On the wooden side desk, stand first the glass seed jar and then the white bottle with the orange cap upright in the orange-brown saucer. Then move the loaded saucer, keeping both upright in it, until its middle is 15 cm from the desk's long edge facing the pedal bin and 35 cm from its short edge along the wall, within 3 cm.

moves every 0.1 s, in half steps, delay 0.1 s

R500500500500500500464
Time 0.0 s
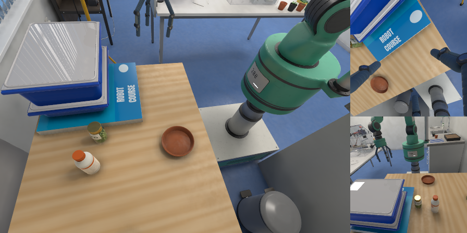C557 R479595415492598484467512594128e583441414

R499502493501496503500
R499506479504490506500
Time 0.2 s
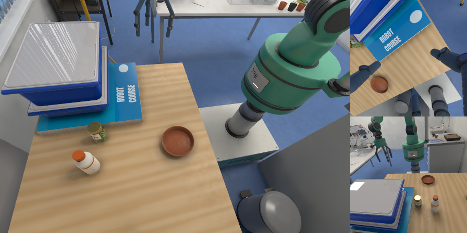C557 R479595415492598484467512594128e583441414

R500510464507484512500
R497516452510478516500
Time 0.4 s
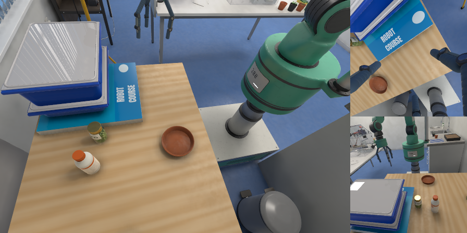C557 R479596412490598486462509592121e584441414

R495520442511474519500
R495520437512472521500
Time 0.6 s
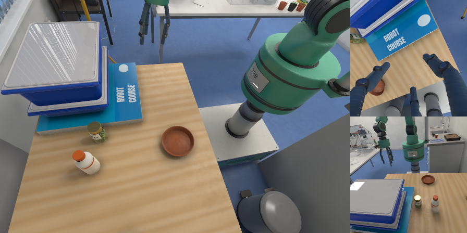C557 R479598407485598489454503589092e585441411

R496520436512472521500
R498520437512474521500
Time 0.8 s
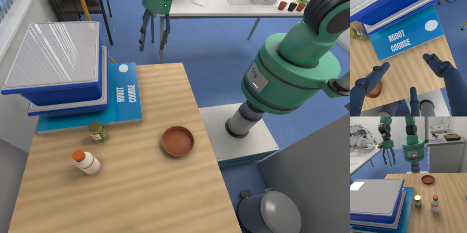C557 R478600400478597491445495583092e586441408

R493520437512474521500
R496520436512472521500
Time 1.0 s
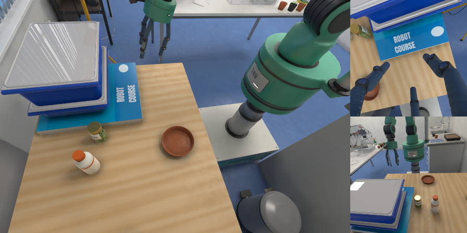C557 R477603393472596494438487577092e588441404

R497520434512472521500
R496520431507472521500
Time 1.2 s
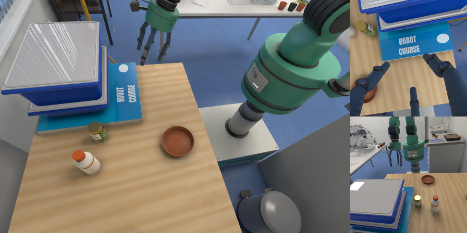C557 R477605386465594495431478569092e588441401

R496522431505470522500
R495522433503470521500
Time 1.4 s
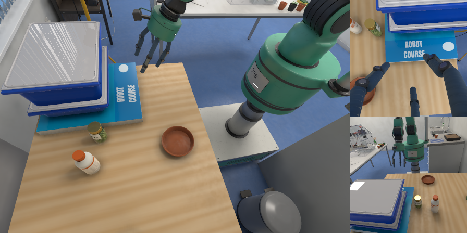C557 R476607379459591494426471561092e589442398

R497522429505470522500
R496520427505470522500
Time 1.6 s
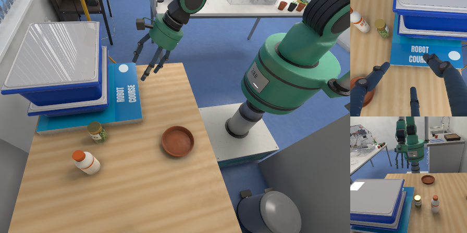C557 R476609372453588490423464552092e588444396

R497524425505472522500
R498522423505472522500
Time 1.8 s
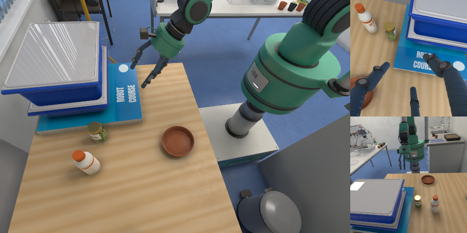C557 R475612364447584487420457542092e587446393

R497522425505472525500
R492524425505472525500
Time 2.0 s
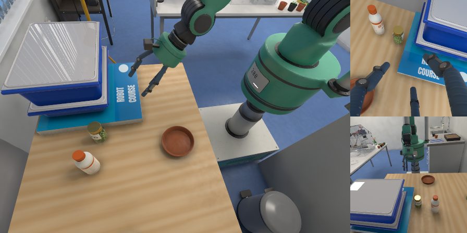C557 R475614356442580483420449533092e586448390

R484528425509472522500
R474532427513474520500
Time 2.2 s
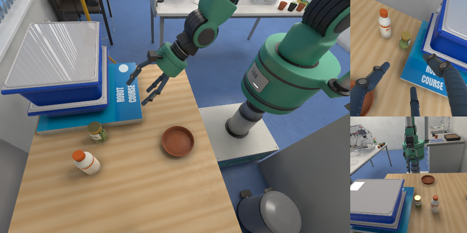C557 R474617348437575479422441524092e584452387

R458538428516476517500
R440542432521480512500
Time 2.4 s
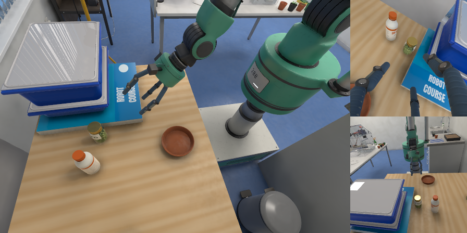C557 R471620340434572477425435513092e580456382

R424546447522484509500
R413546459521490508500
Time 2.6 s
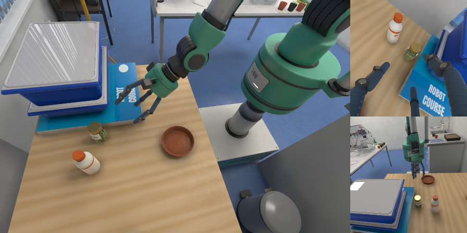C557 R464625333433571478427432502092e574461377

R410544475519492507500
R410540483517494506500
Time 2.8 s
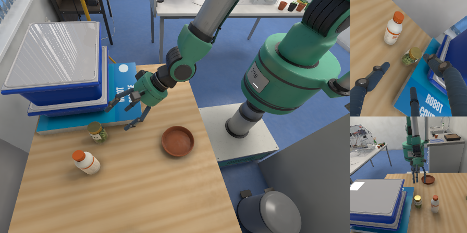C557 R454630330432571481429430494092e567467372

R426530488512496504500
R445522493507498504500
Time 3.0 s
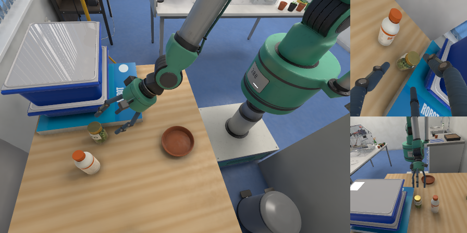C557 R445634328431571484430430488092e560472369

R468512497505500503500
hold
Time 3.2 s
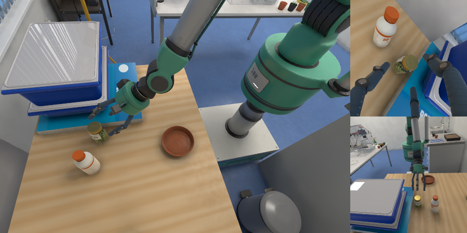C557 R440636327431571485431429486092e556476367

hold
hold
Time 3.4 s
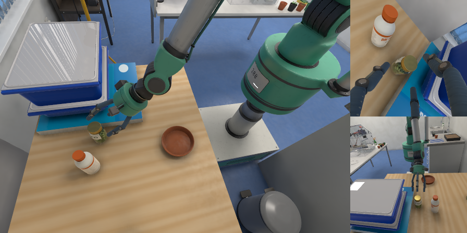C557 R440636327431571486431429486092e554477366

R496502500
R487512498
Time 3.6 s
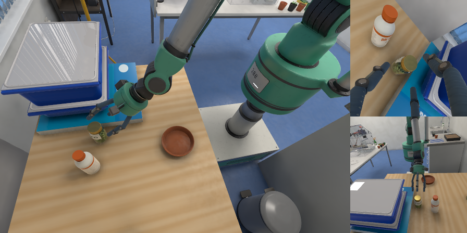C557 R440636327431571486431429486092e554477366

R476524495
R466534492
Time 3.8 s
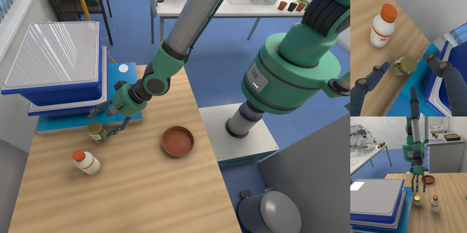C557 R438638327431571486431429486092e553478366

R463540493
R461540494499502502500
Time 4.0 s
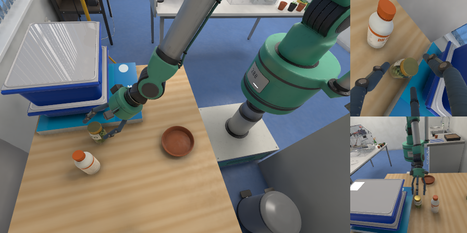C557 R434642326431571486431429486092e550482365

R462540495
R469532496
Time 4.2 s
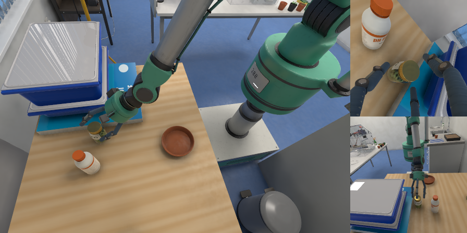C557 R430646325430570487431429486092e547487364

R477524497
R487512498
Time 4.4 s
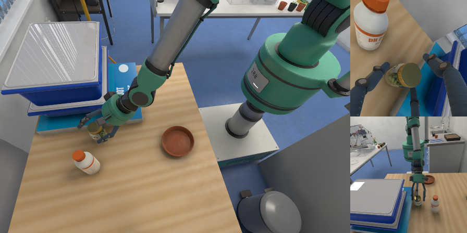C557 R426650325430570487431429487092e544491363

hold
hold
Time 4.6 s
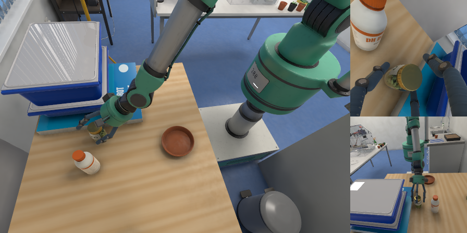C557 R426651325430570487431429487092e543493363

R500498500500500500477
hold
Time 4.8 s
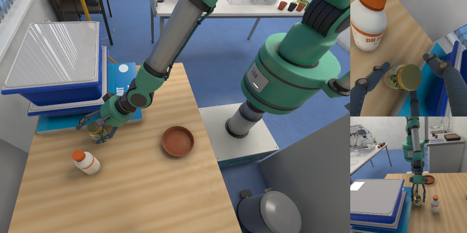C557 R426651325430570487431429487092e543493363

hold
hold
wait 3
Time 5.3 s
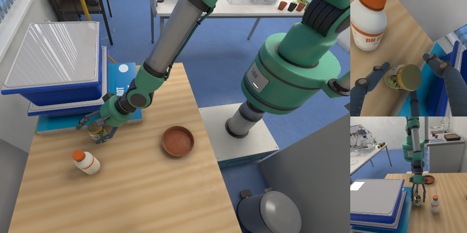C557 R426651325430570487431429487092e543493363

hold
hold
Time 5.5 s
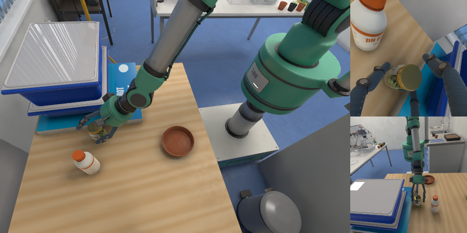C557 R426651325430570487431429487082e543493363

hold
R500496500500500500489
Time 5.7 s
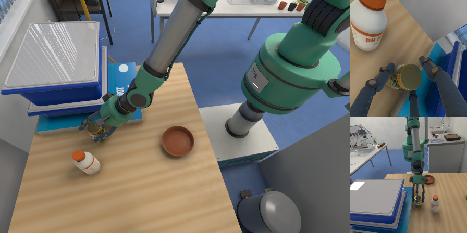C557 R426651325430570487431429487070e543493363

R500484500
R500468500
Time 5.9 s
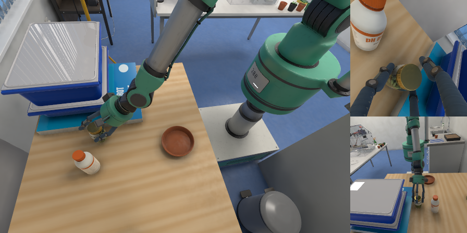C557 R426651325430570487431429487070e543493363

R500446500
R500436500
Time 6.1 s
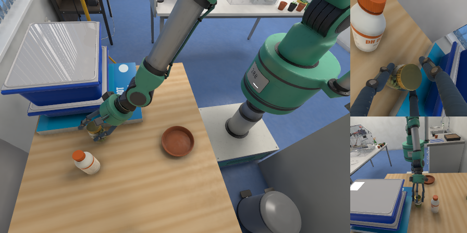C557 R426648325430570487431429487069e544491363

R500436500
R500450500
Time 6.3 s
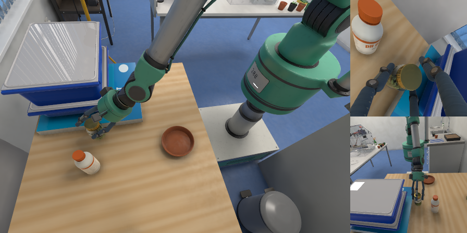C557 R425641325430570487431429487069e546486364

R500472500
R500490500
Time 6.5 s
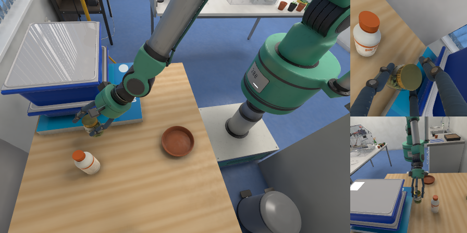C557 R425636325430570487431429487069e548482365

hold
hold
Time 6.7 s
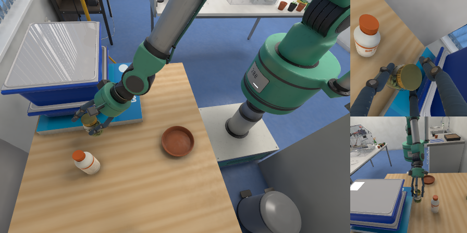C557 R426635325430570487431429487069e548481365

hold
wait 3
R526498497500498500500
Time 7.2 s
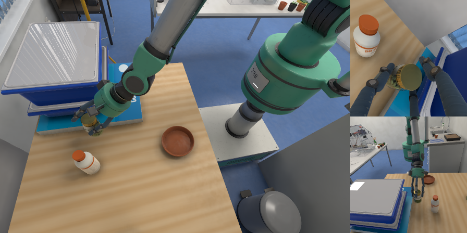C557 R425635325430570487431429487069e548481365

R552500494500494500500
R582500492500490500500
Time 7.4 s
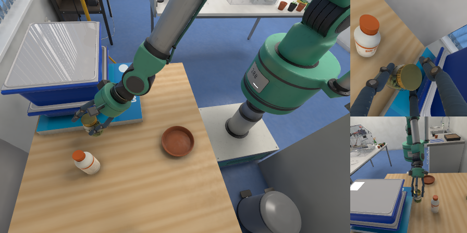C557 R427635324430570486431429486069e549480365

R599502489498488499500
R611504488498486499500
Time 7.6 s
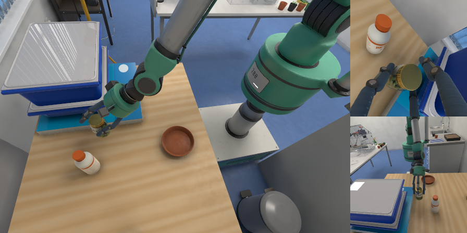C557 R435635324431570484432429484069e553478366

R614502487501484498500
R614506487501484498500
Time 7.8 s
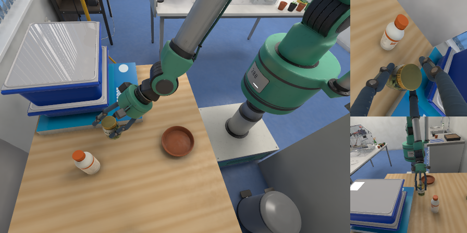C557 R447635322431570480433428481069e559476366

R616504486501484498500
R615504488500484500500
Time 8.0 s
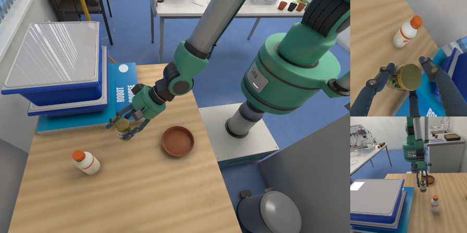C557 R459636321433570476434429477069e565473367

R614504487500484500500
R616504486499482497500
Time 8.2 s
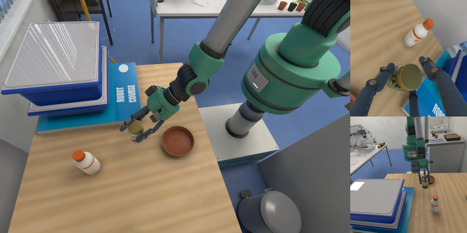C557 R471636319434570473435429473069e570470367

R614502487499482497500
R609502487500482500500
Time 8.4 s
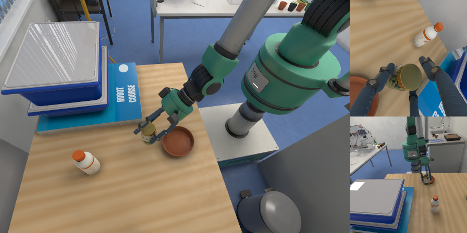C557 R484637318436570469437429469069e576468367

R602502488500482500500
R580504491501486498500
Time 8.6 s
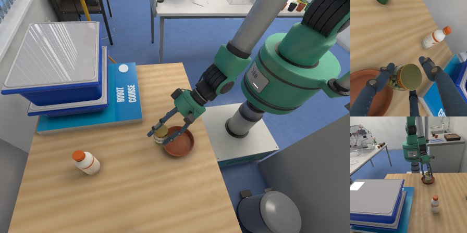C557 R495637316438570465439428466069e580466367

R552502494501490498500
R526500497
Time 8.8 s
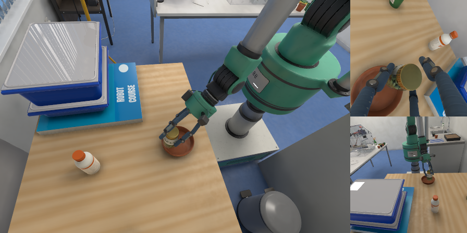C557 R505638315440570462441429462069e584465367

Re459484475
R500498500
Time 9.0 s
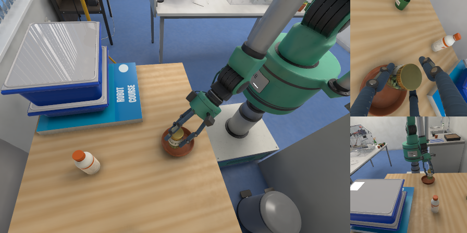C557 R508638315441570461442429461069e585464367

Re463488480
Re467490481
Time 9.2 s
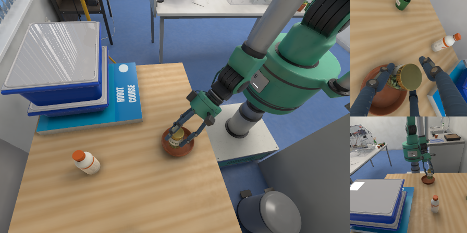C557 R508638315441571461441429461069e584464366

Re477492488
hold
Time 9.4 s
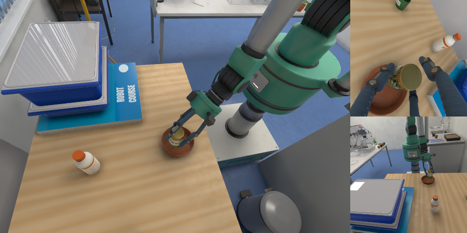C557 R508638315441571461441429461069e581463364

hold
hold
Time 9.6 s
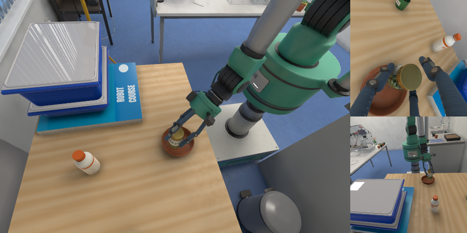C557 R508638315441570460442429461069e580463364

R502514501
R502530501500498500500
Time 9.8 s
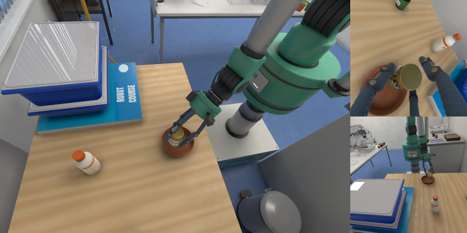C557 R508638315441570460442429461069e580463364

R503538499
R500530500
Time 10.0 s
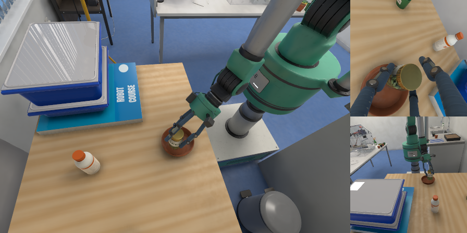C557 R508641315441571460442429460069e578465362

R501526498
R498524499
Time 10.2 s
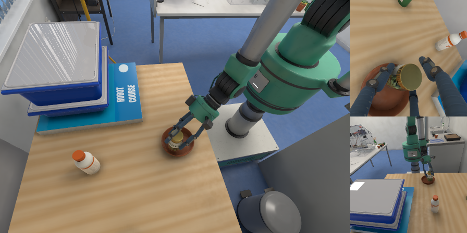C557 R508645315441570460442429460069e576468361

R500516500
R500510500
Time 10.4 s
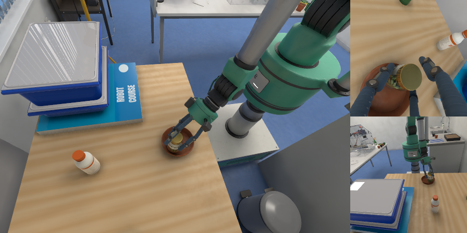C557 R508647314441570460442429460069e575471360

R500504500
R502500501500500500519
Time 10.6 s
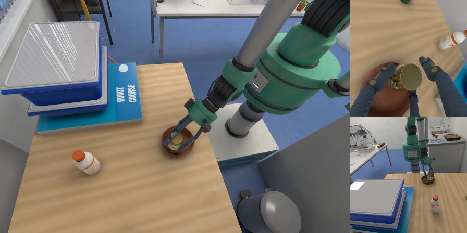C557 R508649314441570460442429460069e574472359

hold
hold
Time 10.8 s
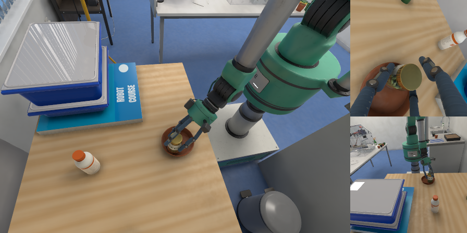C557 R508649314441570460442429460069e574472359

hold
hold
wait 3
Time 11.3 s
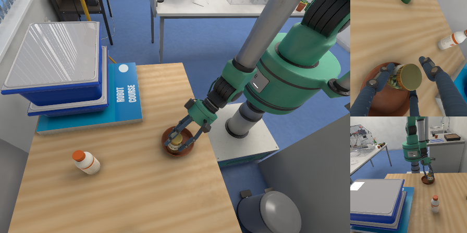C557 R508649315441570460442429460069e574472359

R500500500
hold
